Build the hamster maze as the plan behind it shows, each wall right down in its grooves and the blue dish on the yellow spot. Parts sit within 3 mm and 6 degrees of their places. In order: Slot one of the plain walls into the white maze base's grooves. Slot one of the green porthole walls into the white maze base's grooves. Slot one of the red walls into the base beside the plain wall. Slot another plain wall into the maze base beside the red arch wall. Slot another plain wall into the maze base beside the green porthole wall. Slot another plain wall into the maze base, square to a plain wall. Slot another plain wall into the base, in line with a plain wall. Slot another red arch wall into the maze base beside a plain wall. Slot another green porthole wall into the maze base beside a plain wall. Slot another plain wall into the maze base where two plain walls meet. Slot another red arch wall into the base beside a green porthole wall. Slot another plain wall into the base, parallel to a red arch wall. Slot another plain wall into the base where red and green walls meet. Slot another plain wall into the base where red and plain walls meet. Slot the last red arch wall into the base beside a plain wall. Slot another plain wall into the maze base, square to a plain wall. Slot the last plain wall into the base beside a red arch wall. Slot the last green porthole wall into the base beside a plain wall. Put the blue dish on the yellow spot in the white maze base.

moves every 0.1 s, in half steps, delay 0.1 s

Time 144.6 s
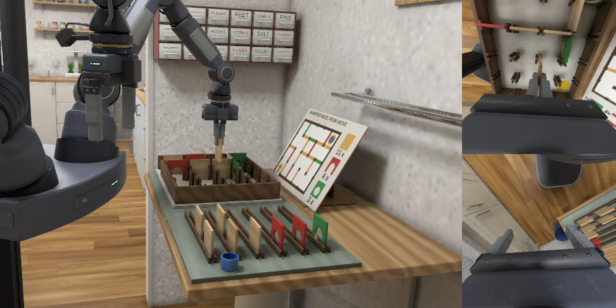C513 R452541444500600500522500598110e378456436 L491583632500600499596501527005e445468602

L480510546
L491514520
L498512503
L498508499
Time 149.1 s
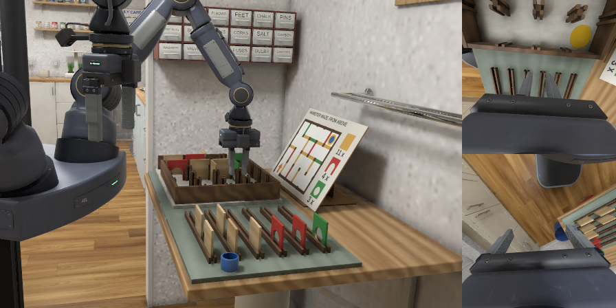C513 R452541443500600500522500598110e378456436 L511594574500600500596500527027e466472578

L535498398
L534498399
L532498398
L533498397
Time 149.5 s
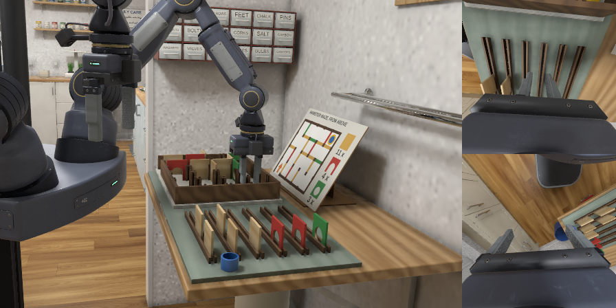C513 R452541443500600500522500598110e378456436 L518594552499600500596501527027e471475565

L534500395
L534500399
L535502398
L534506399
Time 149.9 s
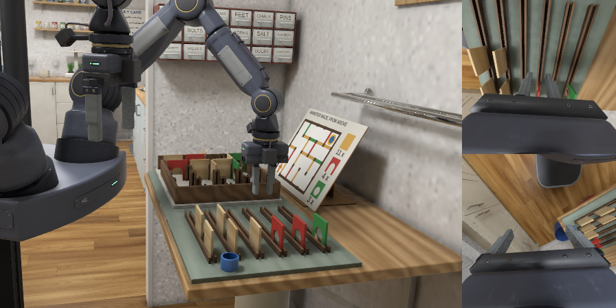C513 R452541443500600500522500598110e378456436 L525594530499600500596501527027e476481552

L531516409
L523534430
L514548457
L505554480
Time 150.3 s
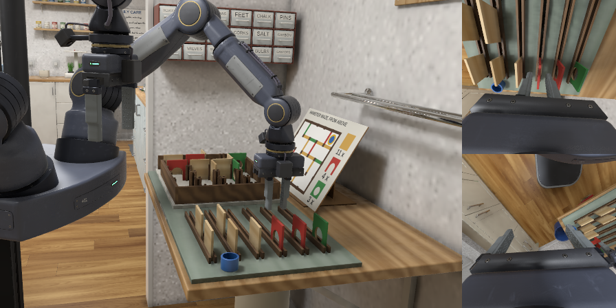C513 R452541443500600500522500598110e378456436 L531599513499600500596501527027e481491542

L502546497
L498530503
L498514503
hold
